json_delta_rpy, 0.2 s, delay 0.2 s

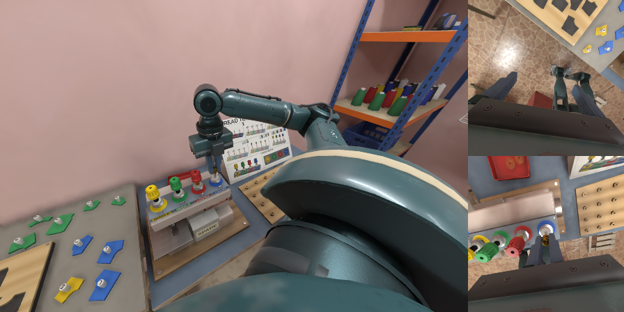R 360 -311 1022, 0 1 -100, -34 -94 0, 13. L 323 330 1112, 0 0 -100, 0 -100 0, 110. Base. Head -51 37. Camera 84 -67 1345, 50 -62 -60, -78 -63 0

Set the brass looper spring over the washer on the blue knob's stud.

{"right": {"position": {"x": 0.3, "y": 0.4, "z": -2.8}, "grip": 0.08}}
